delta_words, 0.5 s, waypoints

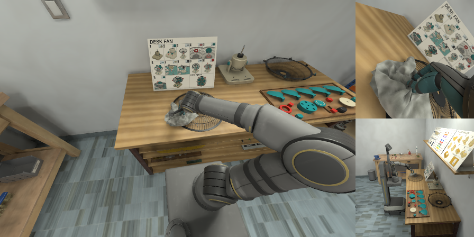R 23 483 403, 0 100 0, -14 0 99, 0, tips 20 41 102, 18 51 107, 4 34 99. Base. Head -9 53. Camera 533, 0 79 61, 100 0 0

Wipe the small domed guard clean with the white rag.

R right 6 up 1 near 7 tipaway 0t496518491i498475490m500503502 B500500500
